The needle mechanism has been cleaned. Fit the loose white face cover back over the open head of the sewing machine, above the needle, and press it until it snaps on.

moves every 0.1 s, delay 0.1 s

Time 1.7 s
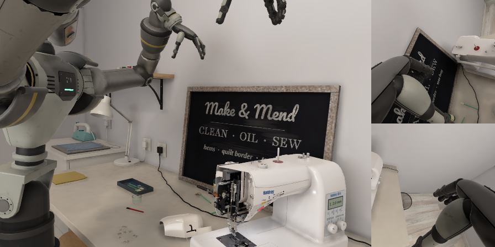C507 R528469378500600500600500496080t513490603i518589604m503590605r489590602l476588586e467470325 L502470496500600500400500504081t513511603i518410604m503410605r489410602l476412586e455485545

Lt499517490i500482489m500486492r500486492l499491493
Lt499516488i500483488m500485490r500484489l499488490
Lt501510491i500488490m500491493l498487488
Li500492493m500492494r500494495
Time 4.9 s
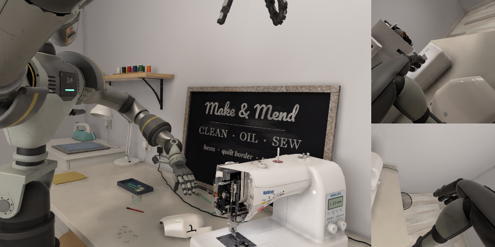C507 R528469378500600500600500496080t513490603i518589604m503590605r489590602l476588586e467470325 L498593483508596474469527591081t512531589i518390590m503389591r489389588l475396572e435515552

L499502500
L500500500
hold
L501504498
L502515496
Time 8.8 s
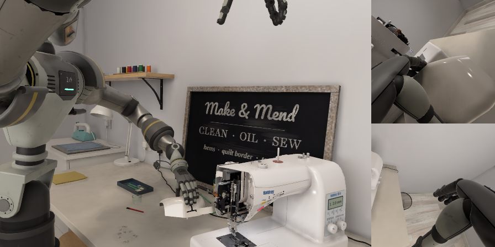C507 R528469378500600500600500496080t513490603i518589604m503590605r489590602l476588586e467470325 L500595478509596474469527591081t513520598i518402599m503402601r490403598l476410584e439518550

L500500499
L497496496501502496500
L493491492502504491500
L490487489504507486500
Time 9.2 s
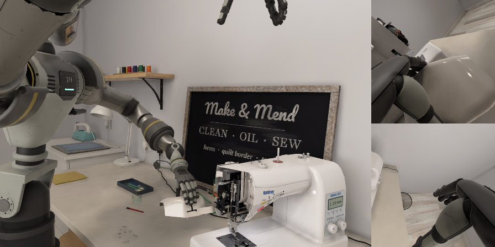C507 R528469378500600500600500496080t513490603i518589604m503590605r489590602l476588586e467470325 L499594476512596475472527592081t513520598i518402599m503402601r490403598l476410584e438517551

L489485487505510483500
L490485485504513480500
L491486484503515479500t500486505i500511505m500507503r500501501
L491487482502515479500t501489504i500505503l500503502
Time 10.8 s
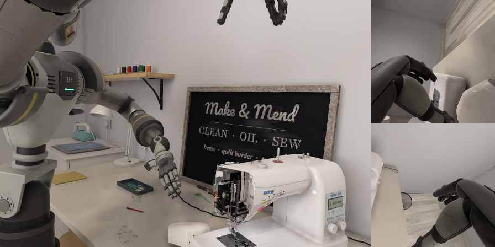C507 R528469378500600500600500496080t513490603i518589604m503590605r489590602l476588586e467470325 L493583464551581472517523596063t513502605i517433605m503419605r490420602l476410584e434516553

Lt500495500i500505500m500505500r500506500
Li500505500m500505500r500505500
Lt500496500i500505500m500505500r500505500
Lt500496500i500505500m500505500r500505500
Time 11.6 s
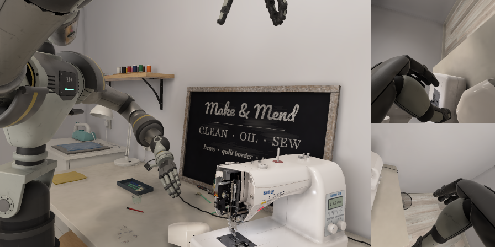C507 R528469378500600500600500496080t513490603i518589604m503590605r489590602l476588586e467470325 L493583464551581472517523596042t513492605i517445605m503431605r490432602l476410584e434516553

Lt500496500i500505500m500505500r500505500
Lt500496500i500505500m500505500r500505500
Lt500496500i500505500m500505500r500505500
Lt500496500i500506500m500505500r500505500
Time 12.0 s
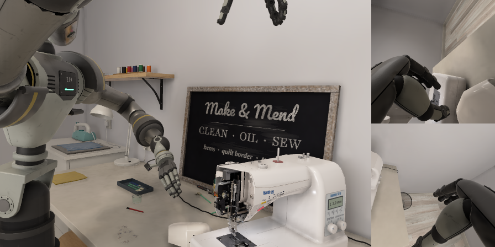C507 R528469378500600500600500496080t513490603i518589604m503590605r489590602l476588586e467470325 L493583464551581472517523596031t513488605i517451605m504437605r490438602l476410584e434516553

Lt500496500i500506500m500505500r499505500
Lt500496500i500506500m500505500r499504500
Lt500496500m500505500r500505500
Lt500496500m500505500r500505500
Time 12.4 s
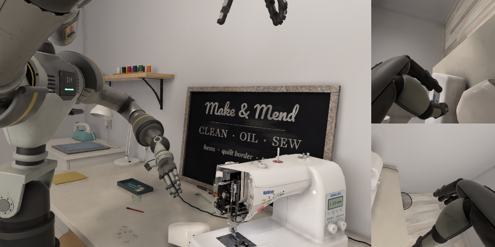C507 R528469378500600500600500496080t513490603i518589604m503590605r489590602l476588586e467470325 L493583464551581472517523596021t513483605i517457606m504443605r489444602l476410584e434516553

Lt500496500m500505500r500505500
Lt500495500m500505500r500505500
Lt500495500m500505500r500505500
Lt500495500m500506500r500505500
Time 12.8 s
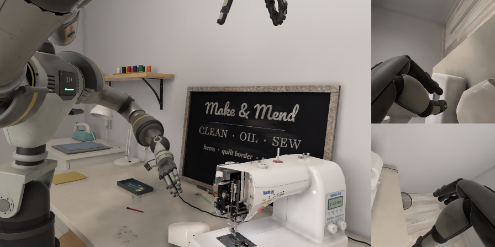C507 R528469378500600500600500496080t513490603i518589604m503590605r489590602l476588586e467470325 L493583464551581472517523596011t513478605i517460605m504449606r489450602l476410584e434516553

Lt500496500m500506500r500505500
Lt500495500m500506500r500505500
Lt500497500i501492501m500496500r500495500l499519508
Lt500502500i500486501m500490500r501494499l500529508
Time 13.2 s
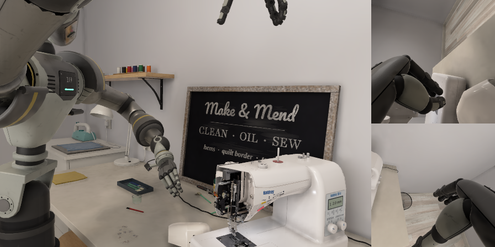C507 R528469378500600500600500496080t513490603i518589604m503590605r489590602l476588586e467470325 L493583464551581472517523596002t513473605i517460605m504456606r489456602l476410584e434516553

Lt499506500i500484501m500485501r501490500l502526506
Lt499510500i500484499m500492499r500489500l501512501
Lt500511500m500490500r500486501l501499500
Lt500512500i500487500m500489500r500490500l500494500
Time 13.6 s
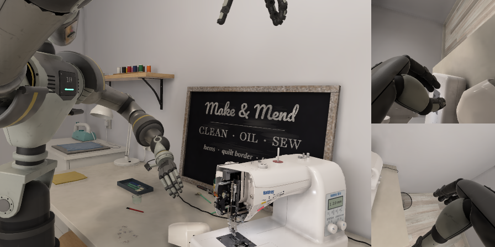C507 R528469378500600500600500496080t513490603i518589604m503590605r489590602l476588586e467470325 L493583464551581472517523596023t512479605i517443606m504443605r490444602l477438592e434516553

Lt500512500i500487500m500488500r500489500l500490500
Lt500512500i500486500m500487500r500490500l500490500
Lt500512500i500488500m500489500r500488500l500490498
Lt500512500i500489500m500488500r500488500l500492498
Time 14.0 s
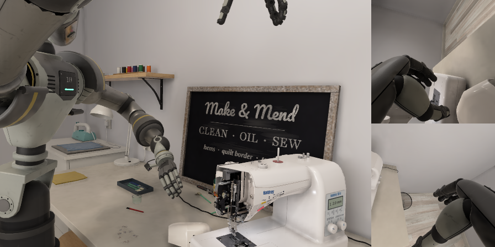C507 R528469378500600500600500496080t513490603i518589604m503590605r489590602l476588586e467470325 L493583464551581472517523596053t512493605i518428606m503428606r490430602l477425592e434516553

Lt501509500i500490500m500488499r500489500l500493497
Lt500511499i500489499m500488500r500486500l499490495
Lt500511497i500489497m500488498r500487498l500491495
Lt500512495i500490495m500489497r500488497l500490494
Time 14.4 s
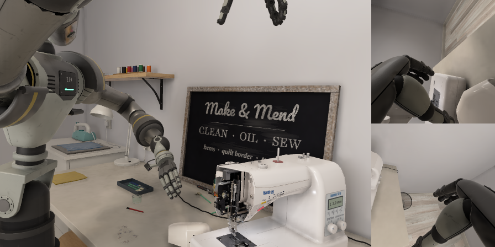C507 R528469378500600500600500496080t513490603i518589604m503590605r489590602l476588586e467470325 L493583464551581472517523596081t513507604i518413605m503414606r490414603l477417588e434516553

Lt500512494i500489494m500490495r500491496l499487491
Lt499511494i500487492m500490494r500491495l498486489
Lt499511492i500486490m500489492r500490493
L501500501500500501500t499511492i500489491m500488491r500489492l498491491
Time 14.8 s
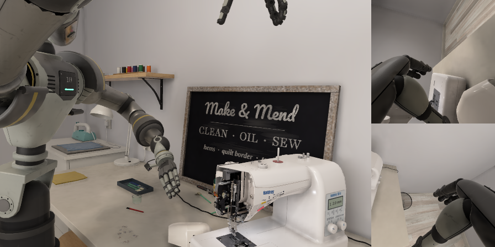C507 R528469378500600500600500496080t513490603i518589604m503590605r489590602l476588586e467470325 L493583464551581472517523596081t512521598i517403601m503401600r490402598l477405580e434516553

L508502503500499506500t501509492i500491492m500493494l498491490
L515505505500498512500i500494494m500494495r500493495l498492491
L521508507500498520500i500496496r500495496
L524510508499497525500i500498498l499497497
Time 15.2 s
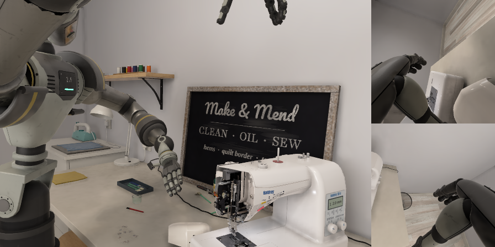C507 R528469378500600500600500496080t513490603i518589604m503590605r489590602l476588586e467470325 L497585466540587472513525596081t513531589i517392591m503391592r490391590l475396572e438518550

L522512506499497525500
L518514503500498523500
L513515501500498518500
L508514499500498511500
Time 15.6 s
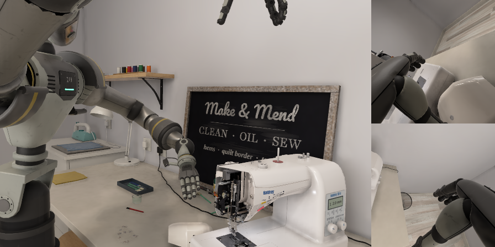C507 R528469378500600500600500496080t513490603i518589604m503590605r489590602l476588586e467470325 L505591468508596472500528596081t513531589i518390590m503389591r490389588l474395570e449523544

L503509499500499505500
L500503499500500502500
hold
hold
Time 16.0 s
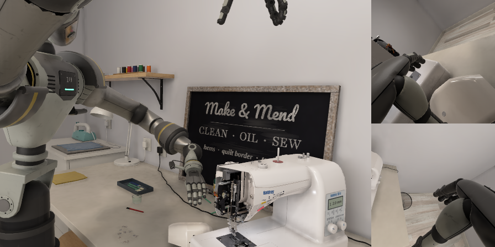C507 R528469378500600500600500496080t513490603i518589604m503590605r489590602l476588586e467470325 L506594468501596472496528596081t513531589i518390590m503389591r490389588l474395570e450525543

L500511497e504502497
L501522494
L501528492
L501530492
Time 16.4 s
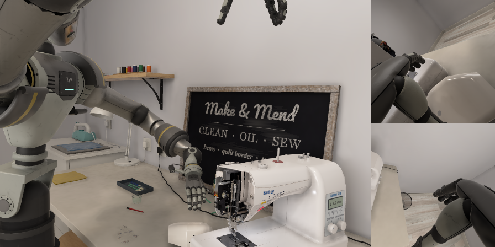C507 R528469378500600500600500496080t513490603i518589604m503590605r489590602l476588586e467470325 L506600466501596472496528596081t513531589i518390590m503389591r490389588l474395570e452529540

L500527493
L500522494501500499500
L500516495
L501511497
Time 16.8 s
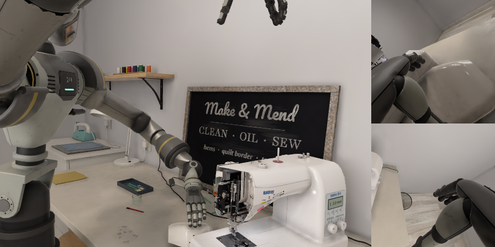C507 R528469378500600500600500496080t513490603i518589604m503590605r489590602l476588586e467470325 L506611463501596473497527596081t513531589i518390590m503389591r490389588l474395570e454535535

L500506498
hold
hold
Lt500498502i500502502m500502502r500502502l500501501
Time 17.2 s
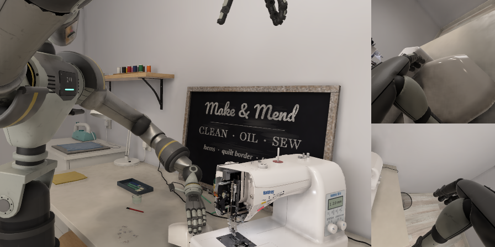C507 R528469378500600500600500496080t513490603i518589604m503590605r489590602l476588586e467470325 L506613462502596473497527596081t513531589i518390590m503389591r490389588l474395570e454536534

Lt500495504i500505504m500505504r500505504l501503504
Li500505504r500505504
Lt500497503i500505504m500505504r500506504
Lt500498502i500505504m500504504r500505504l501504504
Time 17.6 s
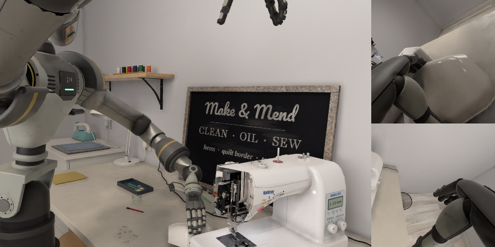C507 R528469378500600500600500496080t513490603i518589604m503590605r489590602l476588586e467470325 L506613462502596473497527596081t513527592i517395594m503394595r490394592l475398573e454536534

Li500504504m500504504r500505504l501505505
Lt500498502i500505504m500505504r500505503
Lt500497502m500506504r500505504l501504503
Lt500497502i500502500m500506503r500505503l500504504
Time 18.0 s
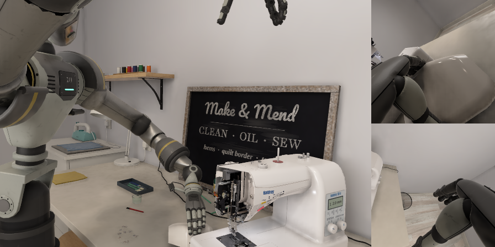C507 R528469378500600500600500496080t513490603i518589604m503590605r489590602l476588586e467470325 L506613462502596473497527596081t513525595i517399598m503400600r490400596l476403578e454536534

Lt500496502m500506503r500505503l500504504
Lt500498501i500505502m500502500r500506503l500505504
Lt500494503i500508504m500503500r500502501l500505504
Lt500489505i500510505m500505501r500503501
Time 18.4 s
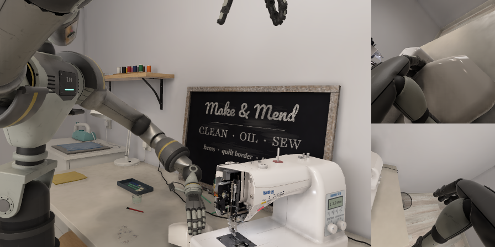C507 R528469378500600500600500496080t513490603i518589604m503590605r489590602l476588586e467470325 L506613462502596473497527596081t514522597i517402598m503402600r490403599l476408583e454536535

Lt499487505i500510504m500506501r500503501
L500499500t499487505i500512505m500508502r500504501l500502501
L500493501
L499486502t498489504l500502501
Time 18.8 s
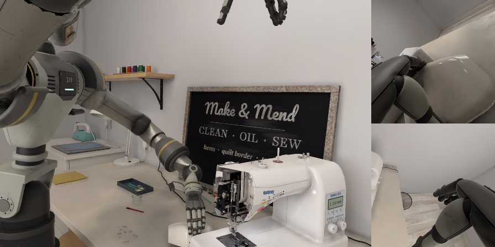C507 R528470378500600500600500496080t513490603i518589604m503590605r489590602l476588586e467470325 L506612463501596473497527596081t515520598i517402599m503403601r490403598l476410584e454535535

L496478505t496489504l500501500e497483512
L492473508
L490473510
L488477509
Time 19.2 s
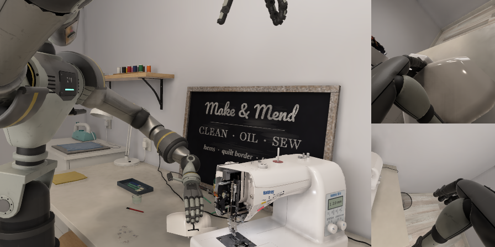C507 R528469378500600500600500496080t513490603i518589604m503590605r489590602l476588586e467470325 L503601466502596473497527596081t513520598i517403599m503403601r490404598l476410584e451528541

L490482508
L492487506
L496493503t498489504i500510504m501507502l500500501
hold
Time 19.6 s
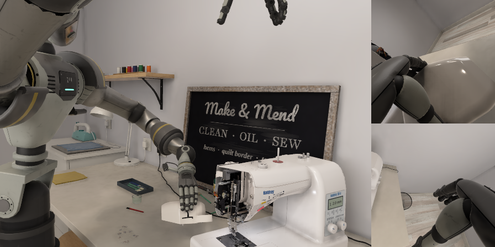C507 R528469378500600500600500496080t513490603i518589604m503590605r489590602l476588586e467470325 L500596468502596473497527596081t513520598i517403599m503403601r490404598l476410584e447524545

hold
hold
L492495500i500509504l500502501
L484489499500500498500t498490504
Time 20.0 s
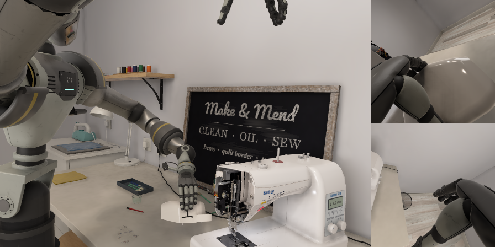C507 R528469378500600500600500496080t513490603i518589604m503590605r489590602l476588586e467470325 L499595468502596473497527596081t513521598i517403600m503403601r490404598l476410585e446523546

L477483495500502496500
L473479489500505494500
L475476480499508492500t498489504i500508503r501503501l500499500
L478476472499510490500e500491502
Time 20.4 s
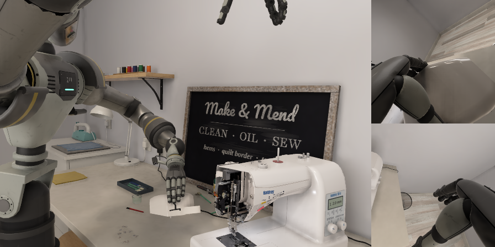C507 R528469378500600500600500496080t513490603i518589604m503590605r489590602l476588586e467470325 L488586463508596472506527596081t513521598i518403600m503404602r490404599l476411585e441518550

L483477466499510487500e508494498
L487479463499508485500l500501501
L492484465499503485500
L495487467498499486500
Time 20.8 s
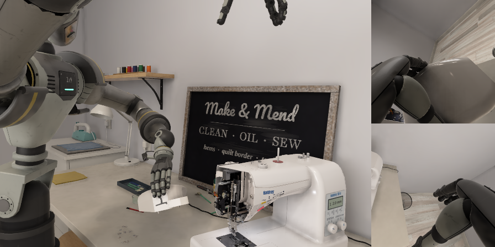C507 R528469378500600500600500496080t513490603i518589604m503590605r489590602l476588586e467470325 L483577448525592470521525594081t513521598i518403600m504403601r490404598l476410584e445517548

L496489471498497487500t498490503l500502501
L498491474498496487500e502522492
L500493477498495488500e495532490
L501495478499492488500t498492503m500508502r500504502l500501500e490541487
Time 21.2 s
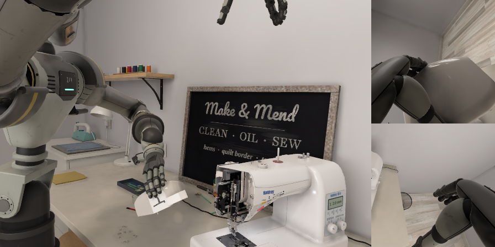C507 R528469378500600500600500496080t513490603i518589604m503590605r489590602l476588586e467470325 L482573437543585469521524595081t514520598i518402600m504403601r490404598l476411585e446526544

L503494477500490486500e489546482
L505495478500488485500e489547477
L507495479501487485500t496492503r500505502l501500500
L508496481502487486500
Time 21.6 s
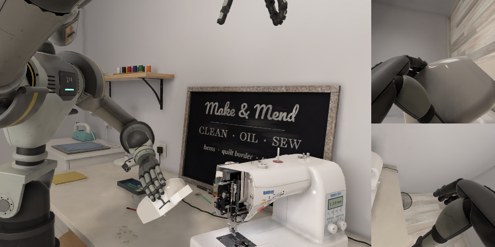C507 R528469378500600500600500496080t513490603i518589604m503590605r489590602l476588586e467470325 L485571427564574479509520597081t514521598i518403600m503403602r490404599l477411584e442545535

L508497482502487486500
L509498483503487486500r500506502l499499500
L510499484504487487500
L511499486504487487500
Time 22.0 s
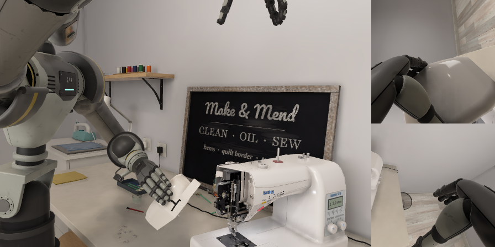C507 R528469378500600500600500496080t513490603i518589604m503590605r489590602l476588586e467470325 L490569420580560496493516598081t513521598i518403600m503404602r490405599l476410584e438562520

L511499487505487487500i499507503l500502501
L512499488506487488500
L514500490506487488500
L516501492506487488500
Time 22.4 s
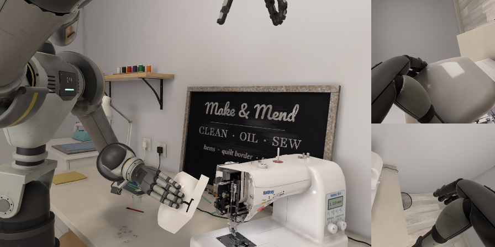C507 R528469378500600500600500496080t513490603i518589604m503590605r489590602l476588586e467470325 L496568416588544517476511596081t513521598i517403600m503404602r490405599l476411585e435571505

L516501493507487489500
L517500494508487489500
L518501495508488489500
L519501497509488489500
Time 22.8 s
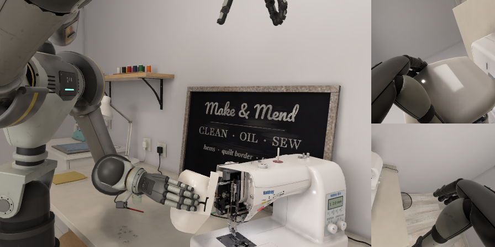C507 R528469378500600500600500496080t513490603i518589604m503590605r489590602l476588586e467470325 L503568414589526538459506591081t513521598i517403600m503404602r490405599l476411585e435575492

L521501499510488490500e510500479
L521501501509491491500e513498485
L521501503508493492500i500506502e512497491
L519502504506496495500
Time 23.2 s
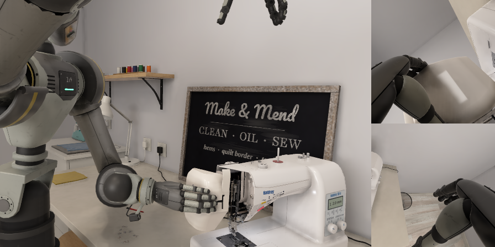C507 R528469378500600500600500496080t513490603i518589604m503590605r489590602l476588586e467470325 L512568415584507553447501585081t513521598i517403600m503404602r490405599l476411585e439575485

L517500504
L511500503r501506502l500499499
L504500501500500500500
hold
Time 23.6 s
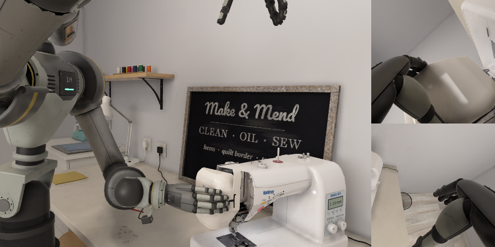C507 R528469378500600500600500496080t513490603i518589604m503590605r489590602l476588586e467470325 L517568416584504554446500584081t513521598i517403600m503404602r490405599l476411584e442574485

L500500500
hold
L502500501500500499500
L503500502501500499500
L504500502501500499500
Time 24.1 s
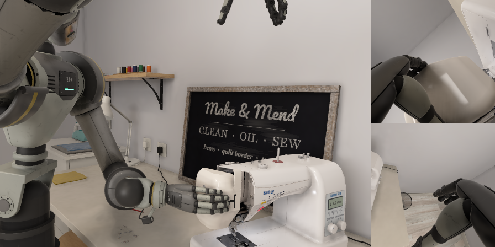C507 R528469378500600500600500496080t513490603i518589604m503590605r489590602l476588586e467470325 L518569416584503554446500584081t513521598i517403600m503404602r490405599l476410584e442574485

L504500502501500499500
L504500502501500499500
L505499502501500499500
L505499502
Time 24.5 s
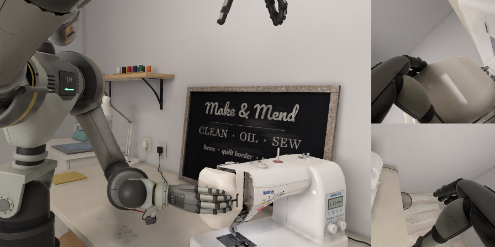C507 R528469378500600500600500496080t513490603i518589604m503590605r489590602l476588586e467470325 L519568417584501554446499584081t513521598i517403600m503404602r490405599l476410584e443573486

L504500502501500499500
L504500503
L504500503
L505500502
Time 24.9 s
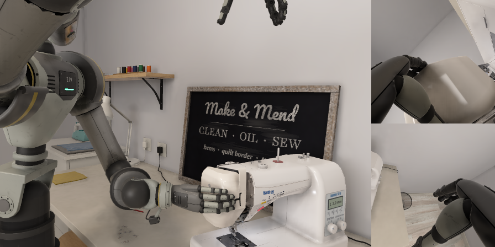C507 R528469378500600500600500496080t513490603i518589604m503590605r489590602l476588586e467470325 L521568418584500555445499584081t513521598i517403600m503404602r490405599l476410584e444573486

L505500502
L504500502
L504500502
L504500502
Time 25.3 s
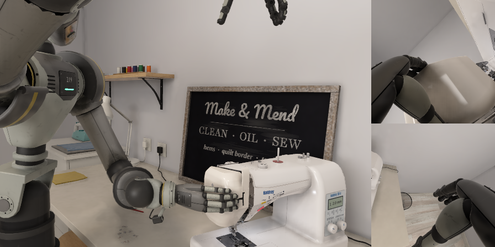C507 R528469378500600500600500496080t513490603i518589604m503590605r489590602l476588586e467470325 L523568419584500555445499584081t513521598i517403600m503404602r490405599l476410584e444572487

L504500502
L504500503
L504499503
L503499503
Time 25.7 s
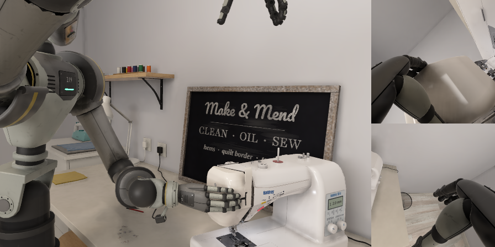C507 R528469378500600500600500496080t513490603i518589604m503590605r489590602l476588586e467470325 L525568420584500555445499584081t513521598i517403600m503404602r490405599l476410584e445572488

L503500502
L502500502
L502500502m500508502r500507503
hold
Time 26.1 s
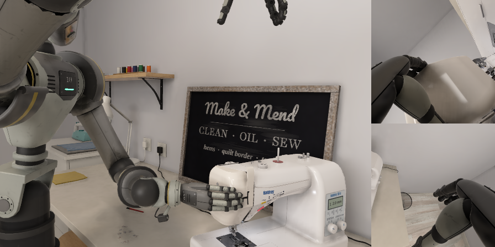C507 R528469378500600500600500496080t513490603i518589604m503590605r489590602l476588586e467470325 L526568421584500554446499584081t513521598i517403600m503404602r490405599l476410584e446572488

L502500502
Lr500509503
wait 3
L505500503
L507500505
L509500506
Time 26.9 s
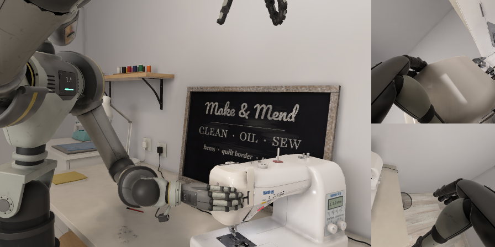C507 R528469378500600500600500496080t513490603i518589604m503590605r489590602l476588586e467470325 L527568421584500554446499584081t513521598i517403599m503404602r490405600l476410584e446572488

L510500507
L511499508
L512500508t500485505i500511504m500505501r500505501
L512500508
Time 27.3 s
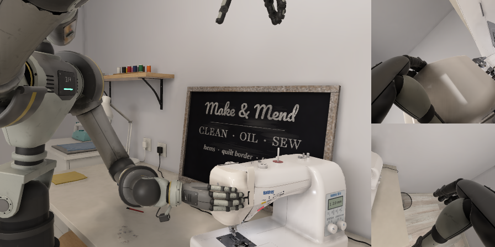C507 R527469377500600500600500496080t513490603i518589604m503590605r489590602l476588586e467470325 L527568421584500554446499584081t514521598i517403599m503403602r490405600l476410584e446571488

L513500508
L513500508r500503501
hold
L513500508
hold
hold
L514500508
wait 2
L513500507t498488504i500510504r500502501
L510500506t498490504i500509504m500504501
L508500505t498491503
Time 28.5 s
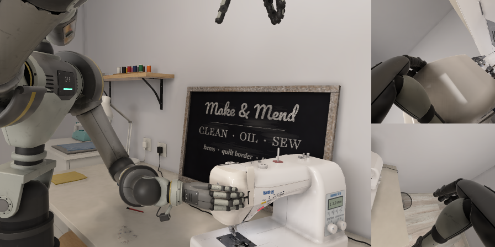C507 R527469378500600500600500496080t513490603i518589604m503590605r489590602l476588586e467470325 L527568422584500554446499584081t515521598i517402599m503403601r490404599l476410584e446571488

L506500503t498492503i500508504
L503500502t498493502m500504501
L501500501i500508503
L499500499t498494502
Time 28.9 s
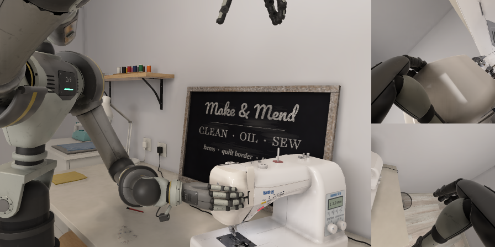C507 R528469378500600500600500496080t513490603i518589604m503590605r489590602l476588586e467470325 L527568422584500555445499584081t515520598i518401599m503402601r490404599l476410584e445572488

L497500498r500503501
L496500497t498496501
hold
L497500498
